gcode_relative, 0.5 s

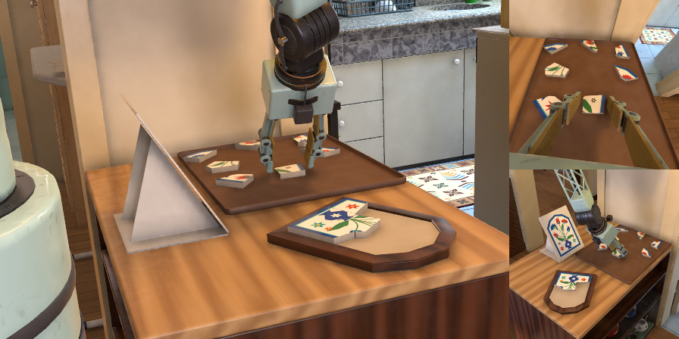R 586 788 42, 7 58 -81, 99 -13 0, 70. Camera 151 -516 439, 26 92 -29, 95 -29 -7

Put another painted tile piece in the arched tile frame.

G91 G1 X0.1 Y0.0 Z0.0 A0.0 B0.0 C0.0 S39.8
